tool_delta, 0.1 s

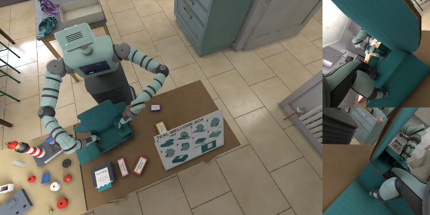R -484 1078 306, -3 99 10, 86 -3 51, 0, tips 12 33 104, 17 42 104, 3 41 105. L -276 1017 379, -10 96 -26, 83 22 51, 38, tips 15 -13 105, 16 -67 105, 3 -61 104. Base. Camera 1878, -3 89 45, 100 4 0

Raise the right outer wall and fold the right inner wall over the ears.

R499500501500500500500t506536477i498479487m502487492 L501502506510501499523t498512500i502489501m500483501 B500500500
